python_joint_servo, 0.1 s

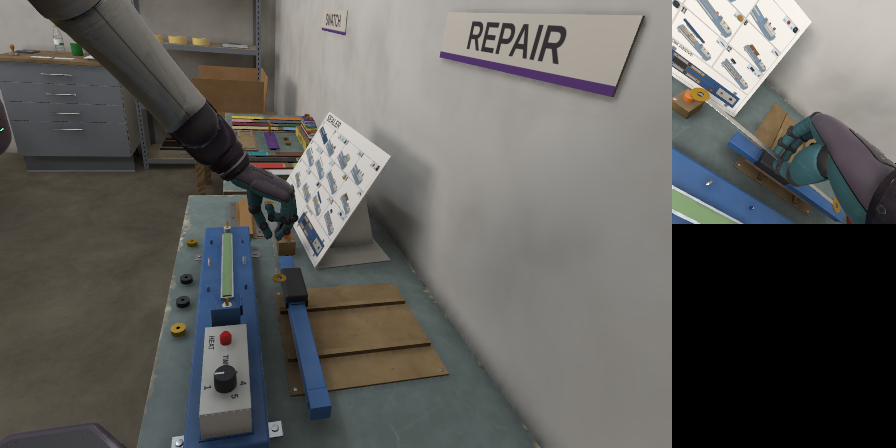R joints 38 68 51 111 42 -44 -80, 568 30 156, 7 -7 -99, 100 5 7, 3, tips 15 37 124, 23 56 125, 6 55 126, -10 41 63, -21 39 57. Torso joints 847. Base. Camera 497 -621 511, 25 86 -45, 97 -24 8
arm.servo_j([0.669, 1.188, 0.896, 1.944, 0.733, -0.760, -1.397])
arm.gripper.move(0.003)
arm.move_thumb(0.015, 0.037, 0.124)
arm.move_index(0.023, 0.056, 0.125)
arm.move_middle(0.006, 0.055, 0.126)
arm.move_ring(-0.010, 0.041, 0.063)
arm.move_little(-0.021, 0.039, 0.057)
torso.move(0.847)
base.move(0.000, 0.000, 0.000)

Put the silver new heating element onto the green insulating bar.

arm.servo_j([0.646, 1.211, 0.910, 2.069, 0.661, -0.891, -1.305])
arm.gripper.move(0.000)
arm.move_thumb(0.015, 0.042, 0.123)
arm.move_index(0.024, 0.055, 0.125)
arm.move_middle(0.006, 0.052, 0.125)
torso.move(0.848)
